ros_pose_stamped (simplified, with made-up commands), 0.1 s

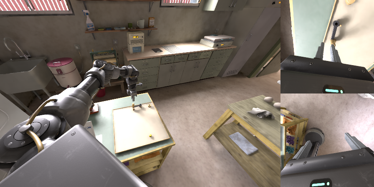R 450 -468 1203, 0 0 -100, 0 -100 0, 110. L 601 467 916, 0 0 -100, -59 -81 0, 21. Base. Head 35 41. Camera 119 48 1545, 61 43 -66, 57 -82 0
right_pose: {position: {x: 0.4501, y: -0.4680, z: 1.2030}, orientation: {x: 1.000, y: 0.000, z: 0.000, w: 0.000}}
right_gripper: {position: 0.1100}
left_pose: {position: {x: 0.6011, y: 0.4671, z: 0.9159}, orientation: {x: 0.952, y: -0.308, z: 0.000, w: 0.002}}
left_gripper: {position: 0.0207}
base: {forward: 0.0000, left: 0.0000, turn_left: 0.000}
head: {pan: 0.611, tilt: 0.724}

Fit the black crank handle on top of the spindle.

right_pose: {position: {x: 0.4501, y: -0.4678, z: 1.2031}, orientation: {x: 1.000, y: 0.000, z: 0.000, w: 0.000}}
left_pose: {position: {x: 0.6150, y: 0.4364, z: 0.8959}, orientation: {x: 0.956, y: -0.292, z: -0.001, w: 0.001}}
